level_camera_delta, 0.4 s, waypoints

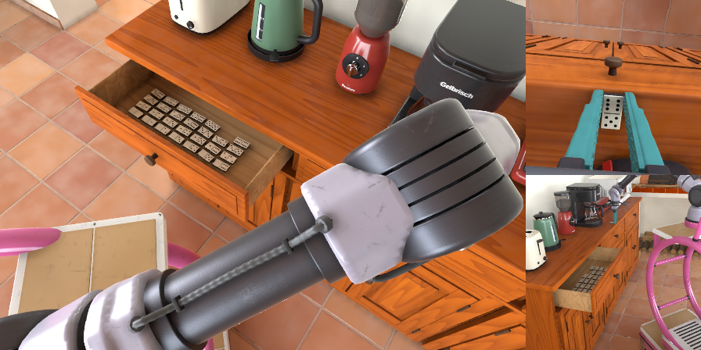R 370 733 392, 2 100 3, -82 0 57, 24. Camera 912, 2 84 54, 100 -3 0

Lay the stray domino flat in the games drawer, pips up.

R476475516500486500497
